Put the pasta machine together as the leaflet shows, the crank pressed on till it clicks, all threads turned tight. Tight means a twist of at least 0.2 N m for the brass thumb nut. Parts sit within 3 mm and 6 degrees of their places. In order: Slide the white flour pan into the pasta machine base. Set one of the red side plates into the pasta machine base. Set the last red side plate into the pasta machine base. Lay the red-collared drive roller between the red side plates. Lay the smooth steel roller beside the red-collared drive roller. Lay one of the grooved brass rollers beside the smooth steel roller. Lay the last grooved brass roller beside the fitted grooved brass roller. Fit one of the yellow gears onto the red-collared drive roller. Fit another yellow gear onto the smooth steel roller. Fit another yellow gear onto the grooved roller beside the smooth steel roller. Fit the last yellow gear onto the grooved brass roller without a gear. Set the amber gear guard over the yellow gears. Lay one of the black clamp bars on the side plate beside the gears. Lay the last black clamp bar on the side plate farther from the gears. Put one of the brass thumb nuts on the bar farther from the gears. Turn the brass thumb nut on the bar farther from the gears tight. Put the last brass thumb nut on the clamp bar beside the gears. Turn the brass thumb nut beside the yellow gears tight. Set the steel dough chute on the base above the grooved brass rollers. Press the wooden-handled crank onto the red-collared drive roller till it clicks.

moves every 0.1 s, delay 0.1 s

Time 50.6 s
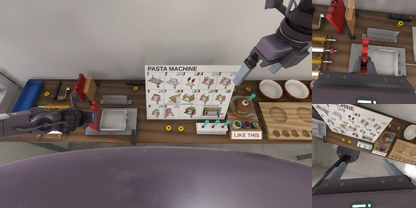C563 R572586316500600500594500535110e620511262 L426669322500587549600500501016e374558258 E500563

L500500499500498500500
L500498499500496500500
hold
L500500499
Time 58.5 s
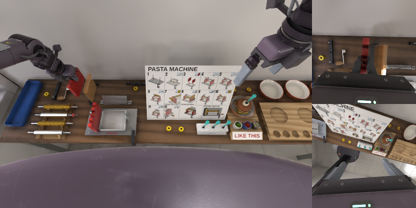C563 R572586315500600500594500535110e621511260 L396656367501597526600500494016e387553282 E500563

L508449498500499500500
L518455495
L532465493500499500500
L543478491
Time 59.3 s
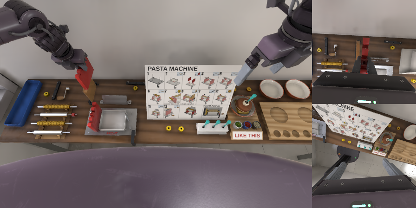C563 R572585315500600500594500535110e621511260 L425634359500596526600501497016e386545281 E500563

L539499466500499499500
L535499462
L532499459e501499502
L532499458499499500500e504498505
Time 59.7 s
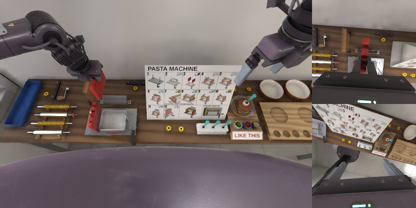C563 R572586315500600500594500535110e621511260 L441634344500596527600500498016e385546281 E500563

L532499459e507500509
L531500460e508502511
L530499459500499500500e511500514
L526502467
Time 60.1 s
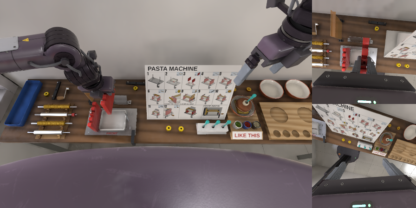C563 R572586316500600500594500535110e621511260 L455634326500596526600501500016e389546286 E500563

L519509480
L511509492
L504504498
hold
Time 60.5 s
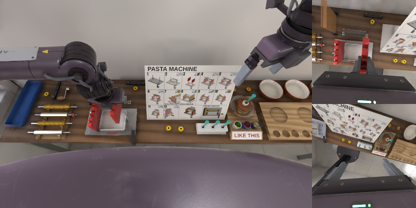C563 R572586316500600500594500535110e621511260 L461638321499597526600501500016e392548290 E500563

hold
hold
hold
hold
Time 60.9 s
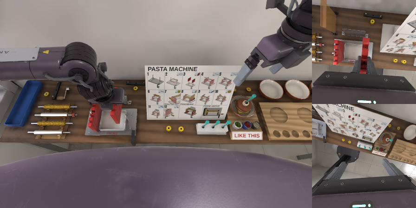C563 R572586316500600500594500535110e621511260 L461638321500597526600500500016e392548290 E500563

L499498499
hold
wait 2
L501499498
L503500498
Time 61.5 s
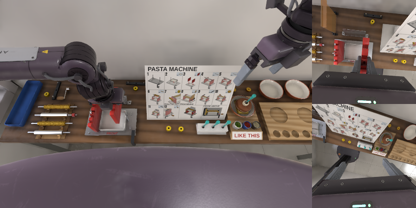C563 R572586316500600500594500535110e621511260 L461637321500597526600500500016e392548290 E500563

L504500498
L505500499
L505500499
L504500499
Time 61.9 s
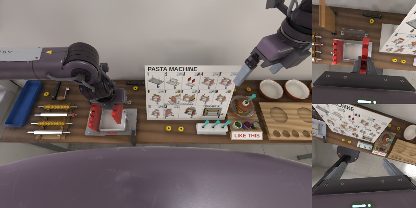C563 R572586316500600500594500535110e621511260 L463638321500597526600500500016e394548292 E500563

L504500498
L505500498
L505500499
L504500499
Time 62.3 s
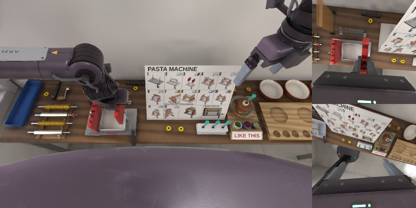C563 R572586316500600500594500535110e621511260 L465639321500597526600500500016e396549294 E500563

L503501498
L501503498
L500504499
L499504499
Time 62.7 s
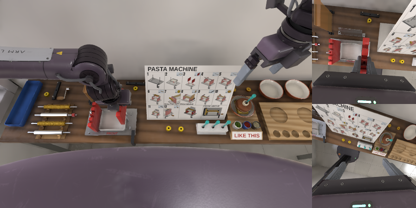C563 R572586316500600500594500535110e621511260 L466640321500597526600500500016e397550295 E500563

L499504498
L500503498
L500503499
L500504499
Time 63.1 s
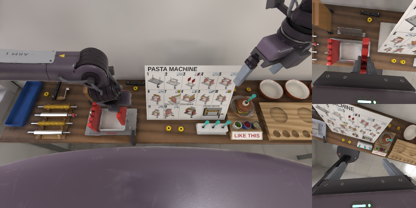C563 R572586316500600500594500535110e621511260 L466642321500597526600500500016e397551295 E500563

L500503499
L501501500
L501500501
L498500499
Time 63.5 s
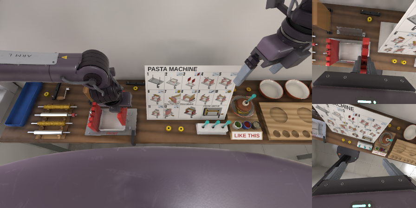C563 R572586316500600500594500535110e621511260 L466644321499597526600501500016e398552295 E500563

L496500498
L496500497
L500500497
L503500496
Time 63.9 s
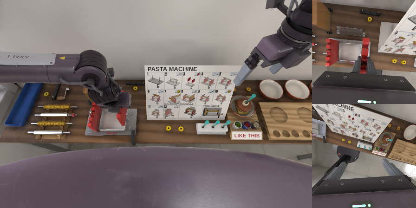C563 R572586316500600500594500535110e621511260 L466644321500597526600500500016e397552294 E500563

L503500497
L500499499
L499500500
L499502499
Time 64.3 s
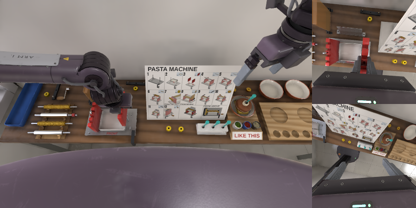C563 R572586315500600500594500535110e621511260 L466644320499597526600501500016e398552295 E500563

L499502499
hold
hold
hold
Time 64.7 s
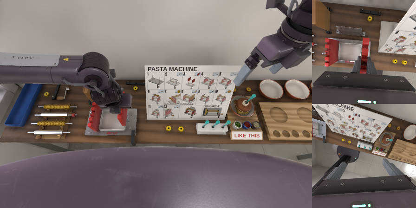C563 R572586316500600500594500535110e621511260 L466646321500597526600500500016e398553295 E500563

hold
L500507499
L499515499501501500500e503505501
L499521498
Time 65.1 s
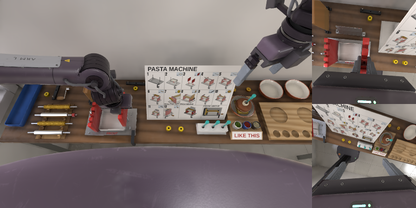C563 R572586316500600500594500535110e621511260 L466649321500596526600500500016e398554295 E500563

L499522499500501500500
L499524498
L500524499500501500500
L500524498500502500500
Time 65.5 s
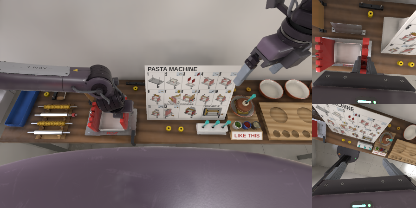C563 R572586316500600500594500535110e621511260 L466660321500597526600501498016e399560295 E500563

L499521498e503510500
L499516499e503506501
L500510499e503504502
L500506499e503502502
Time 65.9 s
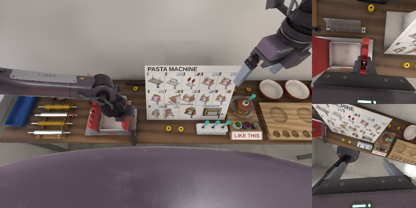C563 R572586315500600500594500535110e621511260 L466668321500597526600501497016e401563295 E500563

L499503499
hold
L499501498500499500500
L499501498500498500500
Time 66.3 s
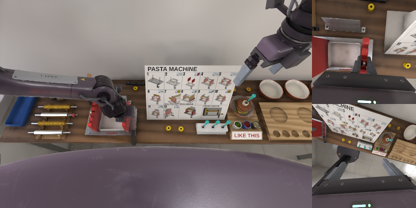C563 R572586316500600500594500535110e621511260 L466669321500596526600501497016e401563296 E500563

L499501498500498500500
L499501498500498500500
L499501498500498500500
L500501498500498500500
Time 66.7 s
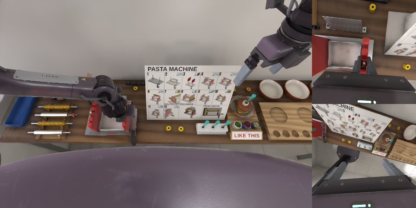C563 R572586316500600500594500535110e621511260 L466669321499597526600501500016e401564296 E500563

L500501499500498499500
L499499499500498500500
hold
L499500499
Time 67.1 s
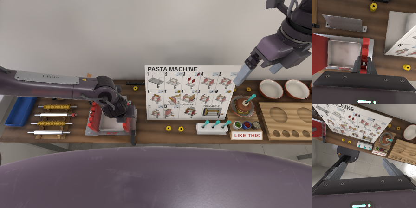C563 R572586315500600500594500535110e621511260 L466670321499597526600501501016e401564296 E500563

L499501499501500500500
L499503499
L499503499500501500500
hold
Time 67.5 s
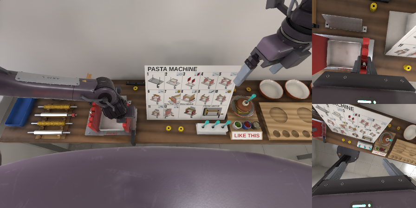C563 R572586316500600500594500535110e621511260 L466671321499596526600500501016e401565296 E500563

hold
L500500499500501500518
hold
hold
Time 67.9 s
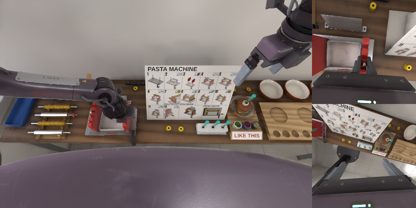C563 R572586316500600500594500535110e621511260 L466671321500596526600500500016e401565296 E500563

hold
hold
hold
L499498498
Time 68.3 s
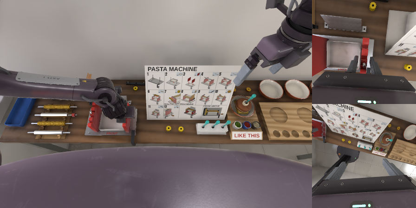C563 R572586316500600500594500535110e621511260 L466671321500596526600500500034e401565296 E500563

L499490498
L500481499
L500475499
L499472500500500500504e497485501
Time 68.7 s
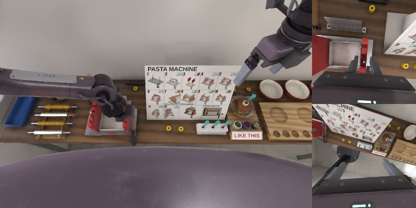C563 R572586316500600500594500535110e621511260 L466664321500596526600500500034e399562295 E500563

L499471499500502500500
L500469499499504501500
L499462499498509502500
L498458499498514502500
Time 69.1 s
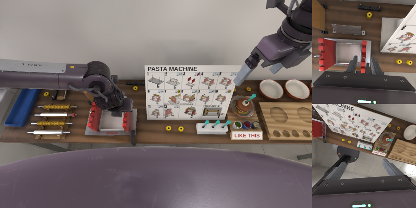C563 R572586316500600500594500535110e621511260 L466649321501597525600501492038e397554294 E500563

L491465499498517502500e488477489
L481478499498518502500
L469494501497518503500
L459508502497518503500
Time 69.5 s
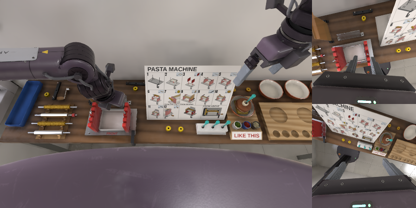C563 R572586316500600500594500535110e620511260 L458640321503598521594504465038e389547286 E500563

L455515502498517502500
L453517502498517502500
L453518502498518502500
L454517502498518503500
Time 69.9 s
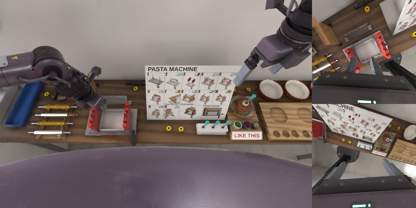C563 R572586316500600500594500535110e621511260 L441646322505598517583505445038e381549274 E500563

L454517502498518503500
L454517503498518503500e494500486
L453517503498518503500e496499490
L453517503498518502500e498500494
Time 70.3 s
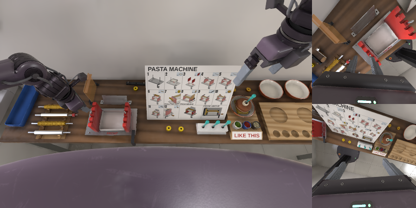C563 R572586316500600500594500535110e621511260 L417655324505599511562505422038e376550263 E500563

L453517502498518502500
L454517502498518503500
L454517502498518503500
L454516503498518503500
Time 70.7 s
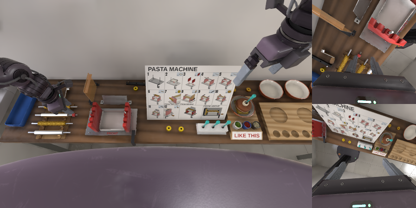C563 R572586316500600500594500535110e621511260 L396663325504600506538504408038e376551262 E500563

L454516503498518503500
L454517502498518503500
L455516502498517503500
L458515502498516503500
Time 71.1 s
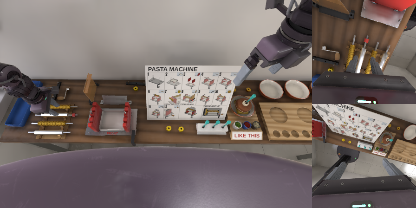C563 R572586316500600500594500535110e621511260 L378670326502600502515502401038e377553266 E500563

L472515501499511502500e507515513
L487514500500505501500
L496509499
hold
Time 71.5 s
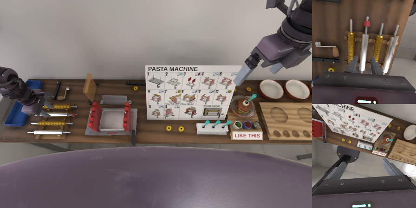C563 R572586316500600500594500535110e621511260 L367677327500600500502500400038e380558271 E500563

hold
hold
L501498499500501500500
hold
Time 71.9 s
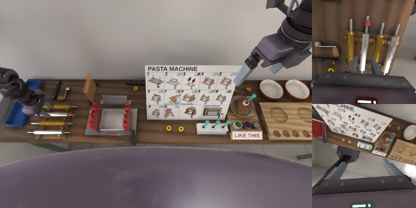C563 R572586316500600500594500535110e621511260 L367677327500600500501500400038e380558271 E500563

L501504499
L501512499
L502517498
L502516499
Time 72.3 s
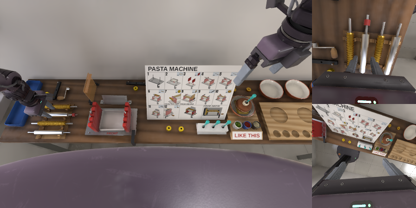C563 R572586316500600500594500535110e621511260 L367681327500600500501500400038e382560273 E500563

L501514499
L501512499
L501507499501501500500
L501502499
